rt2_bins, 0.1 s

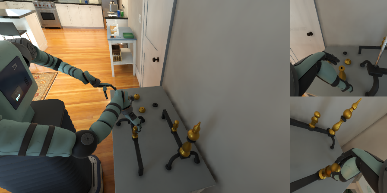R 521 -103 934, 1 0 -100, 49 -87 1, 23, tips 11 20 104, 18 56 105, 3 55 105. L 424 204 951, 32 -56 -77, -87 -50 0, 73, tips 13 3 105, 18 -82 106, 3 -82 106. Base. Camera 401 -538 1552, 27 72 -64, 95 -30 6

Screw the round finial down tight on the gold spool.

0 128 128 128 128 129 129 230 127 126 129 128 130 129 128 129 128 128 128 128 128 128 128 26 128 128 128 128 128 128 128 128 128 128 128 128
